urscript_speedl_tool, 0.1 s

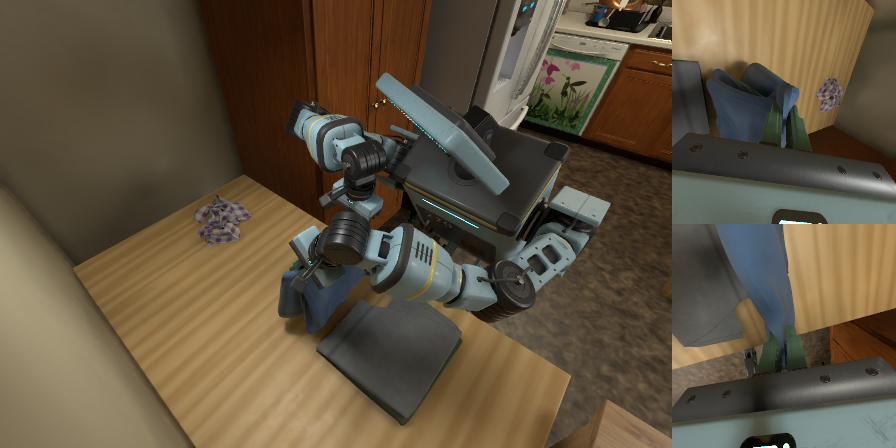R 29 576 593, -10 99 9, -74 -13 66, 8. L -95 571 454, -51 80 32, -55 -58 60, 7. Base. Camera 1644, -1 69 72, 100 2 0

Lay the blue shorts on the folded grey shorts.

speedl(in_tool([0.000, 0.000, 0.000, 0.00, 0.00, 0.00]), a=5) # right
rq_move(238) # right
speedl(in_tool([0.000, 0.000, 0.000, 0.00, 0.00, 0.00]), a=5) # left
rq_move(242) # left
set_base([-0.037, 0.109, 0.04])
